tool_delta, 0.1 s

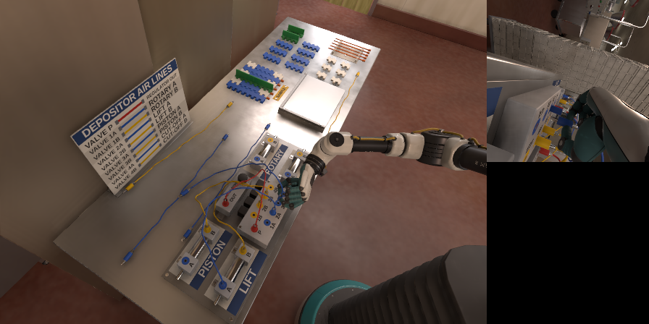R 161 756 409, -91 38 -18, 18 -3 -98, 2, tips 18 34 106, 18 57 108, 6 45 64, -10 43 57, -22 41 51. Base. Camera 1688, 6 81 58, 100 -7 0

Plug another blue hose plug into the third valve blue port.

R508499503500500500498t500504498i501495497m500500500r500500500l500500500 B500500500
